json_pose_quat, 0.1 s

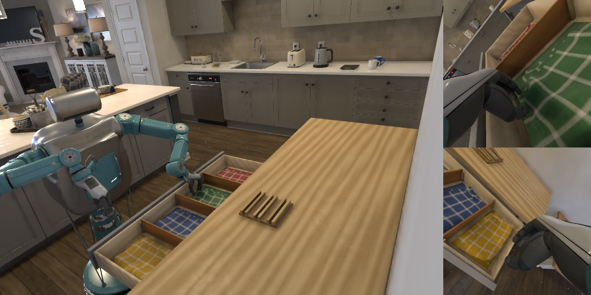R 487 -199 1003, -15 0 -99, 99 1 -15, 35, tips 15 22 124, 21 72 125, 4 72 125. L 479 307 766, -3 0 -100, 0 -100 0, 29, tips 15 -28 123, 21 -73 125, 4 -70 125. Base. Camera 1412 -599 1616, -56 71 -43, 81 58 -11
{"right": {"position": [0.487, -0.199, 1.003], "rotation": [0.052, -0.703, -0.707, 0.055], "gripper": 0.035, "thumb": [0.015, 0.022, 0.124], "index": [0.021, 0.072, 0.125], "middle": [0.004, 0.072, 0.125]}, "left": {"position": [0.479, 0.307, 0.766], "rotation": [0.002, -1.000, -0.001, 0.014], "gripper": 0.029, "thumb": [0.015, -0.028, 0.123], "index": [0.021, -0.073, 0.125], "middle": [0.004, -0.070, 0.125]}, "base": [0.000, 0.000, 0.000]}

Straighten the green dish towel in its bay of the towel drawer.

{"right": {"thumb": [0.015, 0.021, 0.124]}, "left": {"position": [0.480, 0.310, 0.774], "rotation": [-0.001, -1.000, -0.001, 0.009], "gripper": 0.036, "thumb": [0.015, -0.021, 0.124], "index": [0.021, -0.072, 0.126], "middle": [0.004, -0.072, 0.125]}}
